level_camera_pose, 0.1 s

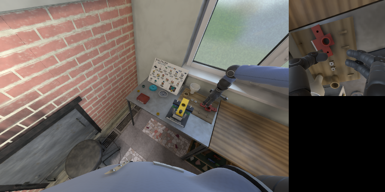R 591 761 540, 1 100 0, -82 0 -58, 49, tips 0 -36 158, 15 35 160, -15 35 160. Base. Head 2 50. Camera 1670, 0 77 64, 100 1 0
R648690385501600500418500442049t500500500i500500500m500500500 B500500500 E500500

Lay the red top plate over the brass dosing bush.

R657698387500600501416501447048t500499500
